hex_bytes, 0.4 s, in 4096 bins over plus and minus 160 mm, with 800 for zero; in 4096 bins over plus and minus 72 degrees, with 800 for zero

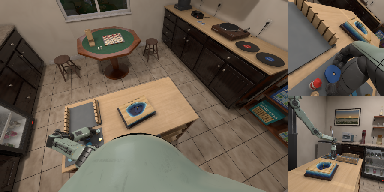R -466 925 269, 0 100 0, 76 0 65, 58, tips 20 17 149, 31 95 150, 8 94 150, -13 48 80. Base. Camera 954, 0 80 59, 100 0 0

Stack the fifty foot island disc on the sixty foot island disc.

8008008008008008009DA80283E8008007A98007FF7AF800800800800800800800
